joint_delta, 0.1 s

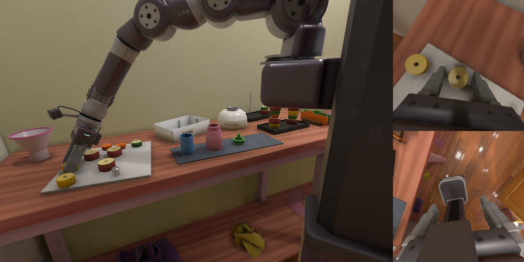R joints -13 4 18 127 0 31 13, 326 -124 1108, 0 0 -100, 0 -100 0, 94. L joints 108 79 6 54 -58 28 -85, -214 737 890, -50 24 -84, 43 90 0, 59. Torso joints 828. Base. Camera -460 147 1141, 82 48 -31, 49 -87 -5

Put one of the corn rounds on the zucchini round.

L499498506499487500514460 B500500500
